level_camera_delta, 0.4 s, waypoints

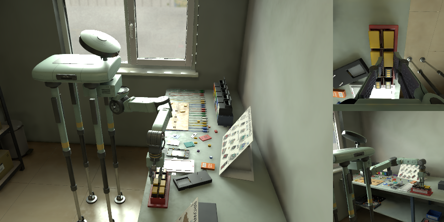R -53 933 1066, 0 100 0, -100 0 8, 24. Base. Camera 1809, 0 46 89, 100 0 0

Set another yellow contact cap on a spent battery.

R500507500500500500497 B500500500
